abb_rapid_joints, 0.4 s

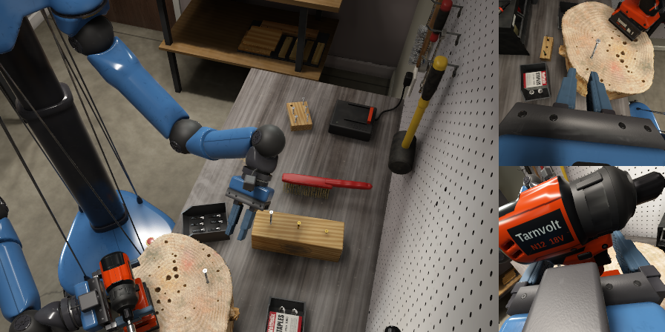R joints -10 58 38 89 -78 -75, 722 125 332, 3 100 0, 99 -3 -16, 94. L joints 30 48 81 53 -107 124, 679 362 309, 49 -60 -64, -79 -62 -2, 21. Torso joints 738. Base. Camera 1134 203 1214, -55 24 -80, 42 91 -2
T_ROB_R: MoveAbsJ [-10.5,57.6,37.6,89.2,-77.7,-75.4], vmax, fine, tool0;
T_ROB_R: g_MoveTo 93.5;
T_ROB_L: MoveAbsJ [29.6,47.5,80.8,52.7,-107.2,124.2], vmax, fine, tool0;
T_ROB_L: g_MoveTo 20.6;
Set_torso [738.3];
Set_base [0.0,0.0,0.0];

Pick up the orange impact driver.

T_ROB_R: MoveAbsJ [-10.9,58.3,36.9,89.0,-77.2,-75.7], vmax, fine, tool0;
T_ROB_L: MoveAbsJ [29.6,47.5,80.9,52.7,-107.3,124.2], vmax, fine, tool0;
Set_base [-0.1,0.0,0.0];
